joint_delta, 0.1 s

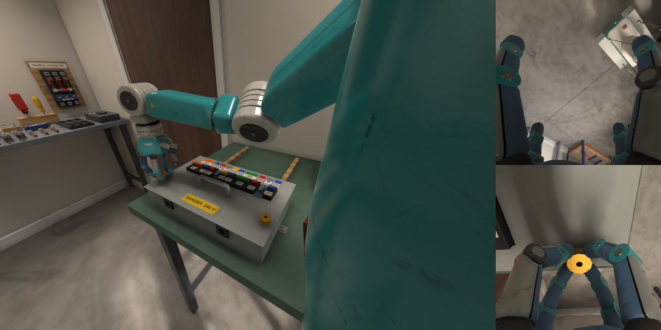R joints 44 27 -21 63 -141 98 155, 552 -313 92, 0 0 -100, 75 67 0, 19, tips 0 -15 123, 16 0 123, 0 17 123, -16 0 123. L joints 96 53 -64 83 -76 107 -37, 493 218 448, 0 0 -100, 0 -100 0, 126, tips 0 73 123, 73 0 123, 0 -73 123, -73 0 123. Torso joints 596. Base. Head -60 30. Camera 122 -78 365, 43 -75 -50, -87 -50 0

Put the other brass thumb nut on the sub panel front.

R501504491503504498470502t500498500i502500500m500502500r498500500 L500499500499500500500500 B500500500 E500500
